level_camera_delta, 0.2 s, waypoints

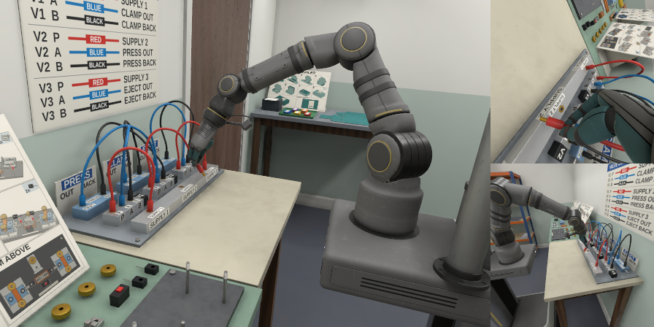R -111 306 918, -24 89 39, -50 24 -84, 0, tips 12 34 104, 13 46 105, 5 37 53. Base. Camera 402, 2 31 95, 100 -7 0

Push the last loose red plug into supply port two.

R482499477497510537501t502516494i503484494m500501500
